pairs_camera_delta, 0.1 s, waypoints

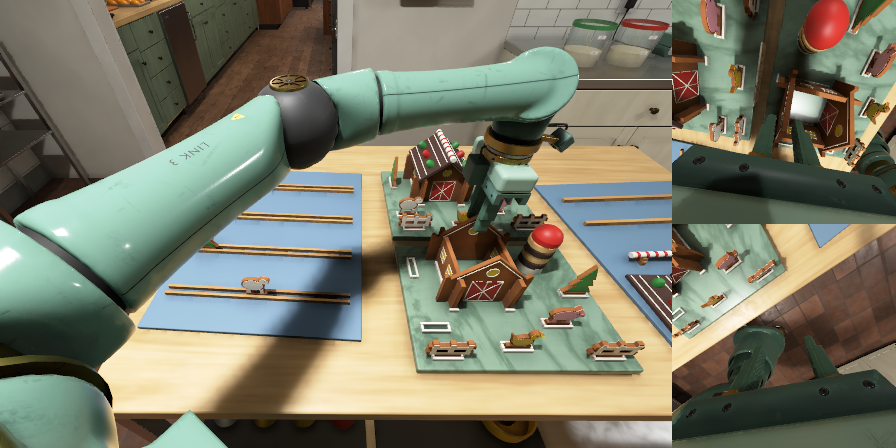R 374 151 257, 0 73 69, 95 22 -23, 55. L 236 -10 513, 0 73 68, 0 68 -73, 23. Base. Head 34 43. Camera 465, 0 -73 -68

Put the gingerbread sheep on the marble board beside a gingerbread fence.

R: position x=+0 y=+0 z=+0 rotation rx=-0.1 ry=+0.0 rz=-0.1 | L: position x=+0 y=-26 z=-24 rotation rx=+0.3 ry=+0.2 rz=+0.5 | base forward=+0 left=+0 turn_left=+0.0 | head pan=-0.8 tilt=+0.1
